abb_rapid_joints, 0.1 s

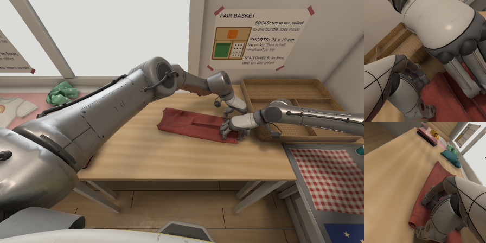R joints 61 59 -84 106 102 -33 -44, 560 -157 858, 1 7 -100, 4 100 7, 45, tips 14 20 134, 25 82 136, 6 82 135, -11 82 131. L joints 85 4 -131 39 5 39 89, 664 -165 858, 0 2 -100, 5 100 2, 46, tips 13 -19 134, 25 -81 135, 6 -81 135, -11 -82 132. Torso joints 793. Base. Head 9 52. Camera 130 9 1485, 61 9 -79, 15 -99 0
T_ROB_R: MoveAbsJ [60.6,58.6,-83.7,106.5,101.8,-33.0,-44.2], vmax, fine, tool0;
T_ROB_R: g_MoveTo 45.2;
T_ROB_R: Set_thumb [13.6,20.3,134.1];
T_ROB_R: Set_index [25.0,81.8,135.6];
T_ROB_R: Set_middle [6.3,81.7,135.4];
T_ROB_R: Set_ring [-11.4,82.4,131.4];
T_ROB_L: MoveAbsJ [85.3,3.7,-131.1,38.6,5.2,39.4,89.0], vmax, fine, tool0;
T_ROB_L: g_MoveTo 45.8;
T_ROB_L: Set_thumb [13.5,-19.5,134.0];
T_ROB_L: Set_index [24.9,-81.5,135.1];
T_ROB_L: Set_middle [6.3,-81.4,135.1];
T_ROB_L: Set_ring [-11.3,-81.8,131.7];
Set_torso [793.5];
Set_base [0.0,0.0,0.0];
Set_head [8.6,51.6];

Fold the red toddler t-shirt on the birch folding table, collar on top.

T_ROB_R: MoveAbsJ [60.4,58.4,-83.7,106.1,102.1,-33.0,-44.5], vmax, fine, tool0;
T_ROB_R: g_MoveTo 46.3;
T_ROB_R: Set_thumb [13.4,19.4,134.3];
T_ROB_R: Set_index [25.0,82.0,135.6];
T_ROB_R: Set_middle [6.3,81.8,135.4];
T_ROB_R: Set_ring [-11.4,82.5,131.3];
T_ROB_L: MoveAbsJ [84.5,3.5,-130.4,37.4,3.9,40.0,89.5], vmax, fine, tool0;
T_ROB_L: Set_thumb [13.5,-19.6,134.1];
T_ROB_L: Set_index [24.9,-81.7,135.2];
T_ROB_L: Set_middle [6.3,-81.6,135.2];
Set_torso [792.5];
